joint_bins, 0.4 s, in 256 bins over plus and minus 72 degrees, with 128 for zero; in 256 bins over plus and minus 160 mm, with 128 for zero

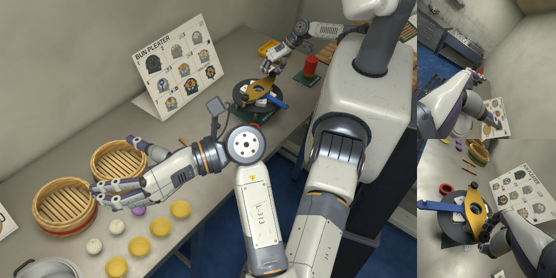R joints -42 59 29 87 104 -54 -70, 333 -562 136, 1 0 -100, 82 57 0, 34, tips 15 23 124, 23 71 125, 6 72 125, -10 39 65, -21 38 58. L joints -2 74 46 140 36 -96 135, 437 474 667, 98 -4 -22, -3 -100 4, 96, tips 15 12 123, 21 -106 124, 4 -106 125, -13 -107 122, -28 -104 102. Torso joints 887. Base. Camera 158 839 1220, 20 -64 -74, -94 -35 4

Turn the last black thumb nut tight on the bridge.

176 140 84 100 132 80 61 90 128 128 128 128 128 128 128 128 128 128 128 128 128 129 129 128 127 129 128 128 128 127 255 128 128 128 128 128 128 128 128 128 128 128 128 128 128 128 128 128 128 128
